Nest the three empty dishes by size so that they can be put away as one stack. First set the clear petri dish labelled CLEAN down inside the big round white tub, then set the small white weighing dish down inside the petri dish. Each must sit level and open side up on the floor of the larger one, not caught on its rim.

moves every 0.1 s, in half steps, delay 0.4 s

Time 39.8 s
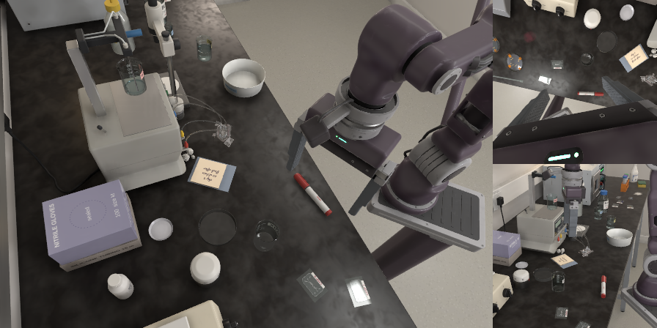C556 R539611316500600496425503566110e597544339

hold
R493506501
R483514504499502502500
R466528509499506502500
R448542514498510504500
R431558518498514505500
R419568519497516507500
R414576521496516509500
R416580522496516509500
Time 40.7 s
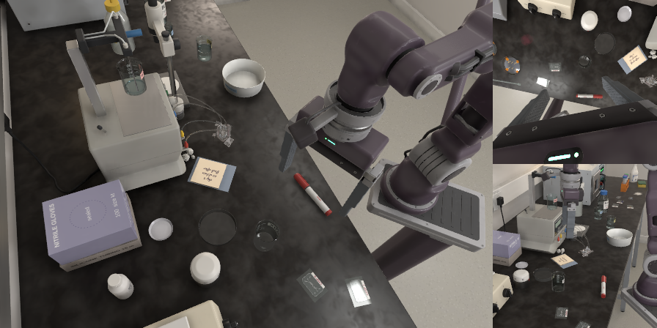C556 R535614317500600495426503567110e596544338

R420584522496516509500
R424588519496516509500
R429592517496518509500
R437596514496518509500
R446602513496518509500
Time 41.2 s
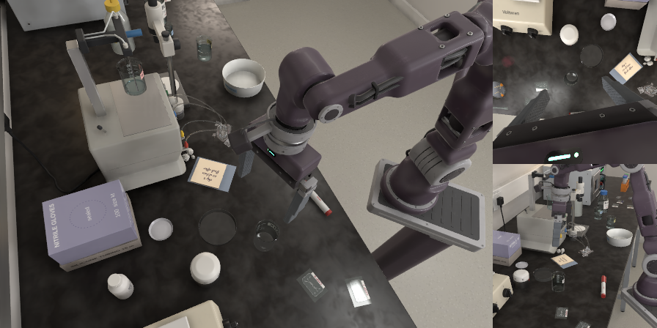C556 R515633322493599492436502577110e578549335

R453606512496516509500
R464602508498516510500
R475594507499514508500
R486576502498510505500e465532480
R493554501498506504500
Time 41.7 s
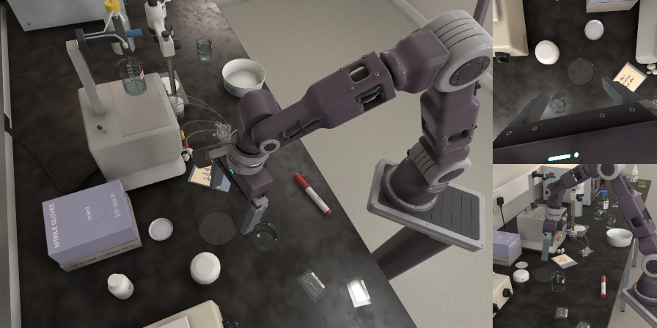C556 R501653325487599491446501584110e565555332

R497532501
R500514500499502502500
hold
hold
R500502500500500500489
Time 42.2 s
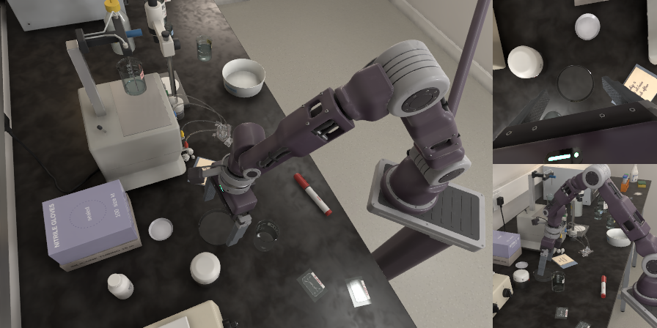C556 R497671326482598490453500588110e555564329

R498508499
R496518498
R495526496502500501500
R497532497
R499530497
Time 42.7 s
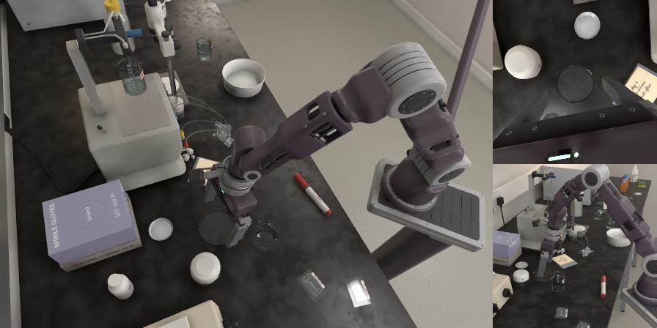C556 R497673326482598490454500589110e554565329

R497522501
R500514500
hold
hold
hold
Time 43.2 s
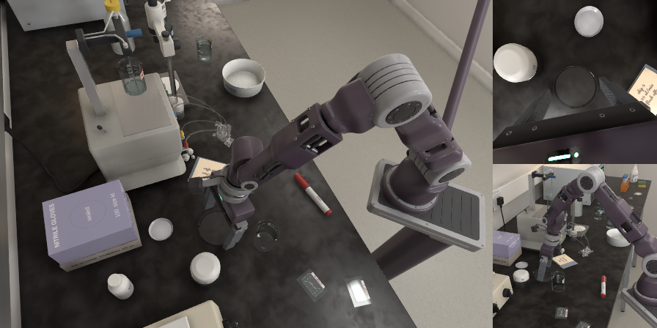C556 R496679326482598491454499589099e551568327

R500498500500500500496
hold
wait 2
R500500500500500500496
hold
R500500500500500500496
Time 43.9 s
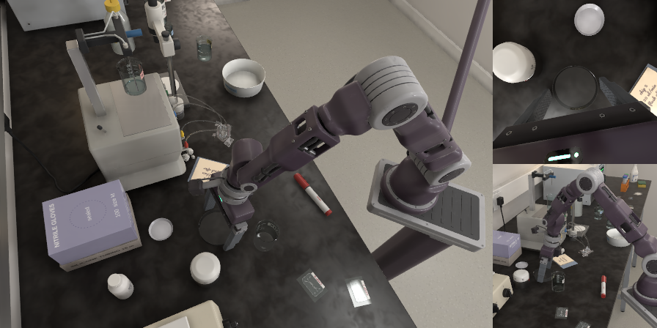C556 R496680326481598491454500589095e550568327

hold
R500500500500500500496
hold
hold
R499486502500502500500
